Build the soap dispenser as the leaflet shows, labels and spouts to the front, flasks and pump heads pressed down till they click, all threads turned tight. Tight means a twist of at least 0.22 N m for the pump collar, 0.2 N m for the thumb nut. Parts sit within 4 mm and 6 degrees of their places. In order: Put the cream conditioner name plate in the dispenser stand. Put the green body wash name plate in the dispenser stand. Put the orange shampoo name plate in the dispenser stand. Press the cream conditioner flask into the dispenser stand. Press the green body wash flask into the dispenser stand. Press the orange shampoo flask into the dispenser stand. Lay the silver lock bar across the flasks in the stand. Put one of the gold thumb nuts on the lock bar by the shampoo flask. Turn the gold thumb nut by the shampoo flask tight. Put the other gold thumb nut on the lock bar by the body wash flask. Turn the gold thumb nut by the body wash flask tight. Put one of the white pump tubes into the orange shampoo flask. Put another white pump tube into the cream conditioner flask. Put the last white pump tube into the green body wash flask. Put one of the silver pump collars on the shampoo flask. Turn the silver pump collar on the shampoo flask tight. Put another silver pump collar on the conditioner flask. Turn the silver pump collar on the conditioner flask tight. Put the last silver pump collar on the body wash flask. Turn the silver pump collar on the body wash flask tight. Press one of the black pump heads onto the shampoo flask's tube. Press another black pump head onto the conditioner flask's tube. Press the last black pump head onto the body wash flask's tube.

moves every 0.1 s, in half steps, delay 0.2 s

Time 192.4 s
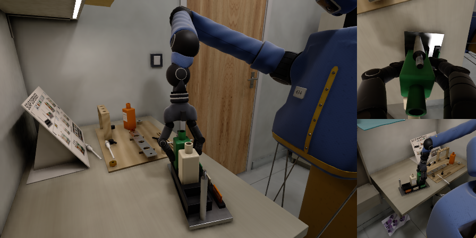C518 R503580396505598483597499524046t500466676i515534678m485534678e504458513

R504508498
R504510498e497504499
R502514499
R502520499
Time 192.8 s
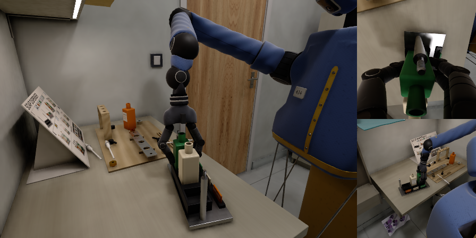C518 R502582396505598483597499524046t500466676i515534678m485534677e504458513

R503522501
hold
R502518499
R502512499
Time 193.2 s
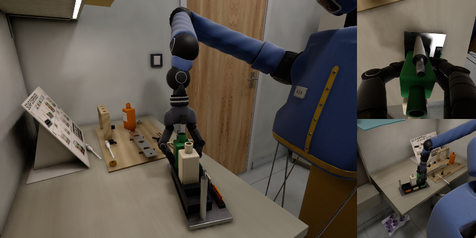C518 R502582396505598483597499524046t500466675i515534677m485534677e504458513

R502508499
R502504499501500502500
R502498499
R502494499
R502492499
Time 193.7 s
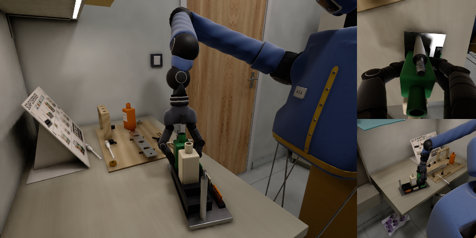C518 R502582396505598483597499524046t500466676i515534678m485534678e504458513

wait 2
R502494499500500500500t500514496i500488497m500489497
R502496499t500501500i500499500m500499500
R502492499t500499500i500501500m500501500
R501484502t500497500i500503500m500502500
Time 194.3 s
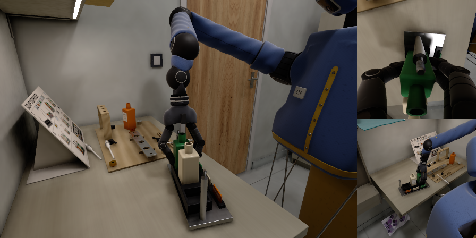C518 R502582396505598483597499524047t500465676i515535678m485535678e504458513

R501474502t500497500i500503500m500503500
R500462504t500492500i500507500m500508500
R499444507t500487500i500512500m500513500e518470517
R499428512m500511500e524460524
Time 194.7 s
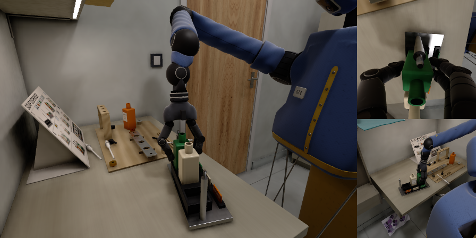C518 R502577397505598483597499524056t500461676i515539678m485539678e505455515

R496432518e524466528
R491446525500498500500t500497500
R475470547503494501500
R460488569504488503500
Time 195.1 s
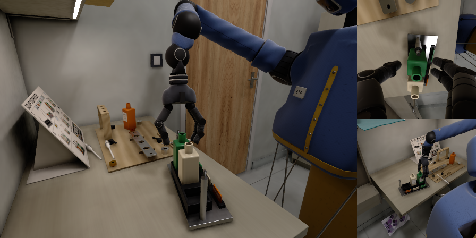C518 R501563401505598483597499524077t500450676i515549678m485549678e511448521

R451504587505486504500e519502560
R445510597505484504500e521502561
R442514599506484503500e520506559
R440518600507484505500e518512554
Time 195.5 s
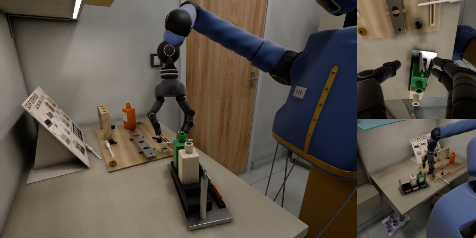C518 R490563419504599486594501534078t500450676i515549678m485549678e516447534

R439518598507482505500e517510550
R439518598507482505500e516510546
R439518598507482505500e515510542
R440518596507482505500e514512538
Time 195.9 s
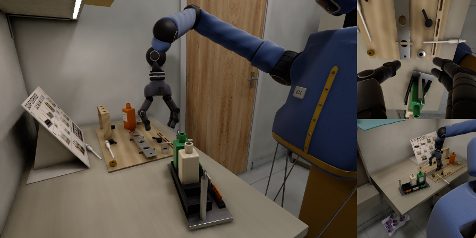C518 R477568441503599490589502546078t500450676i515549678m485549678e520449545

R438516597507482505500e514510535
R438516597507482505500e507528539
R439516598507482505500e502544542
R439516598506482503500e503534535
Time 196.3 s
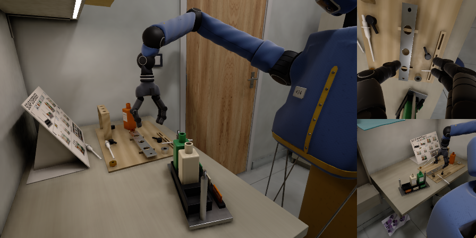C518 R463572463502600494581502558078t500450676i515549678m485549678e523453554

R439514598506482503500e505518522
R439512594507482505500e503512514
R446512581506486503500e499512507
R452512567505490502500e496510502
